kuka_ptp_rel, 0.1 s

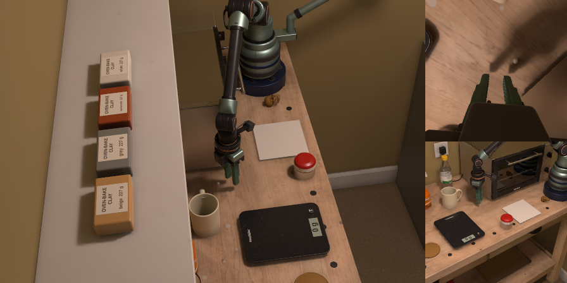R joints 18 49 82 53 38, 456 -152 38, -6 2 -100, -83 -55 4, 22. Camera 1616 -227 1358, -70 2 -71, 10 99 -8

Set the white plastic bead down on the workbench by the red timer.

PTP_REL {A1 1.08, A2 1.25, A3 -1.82, A4 1.71, A5 2.33}
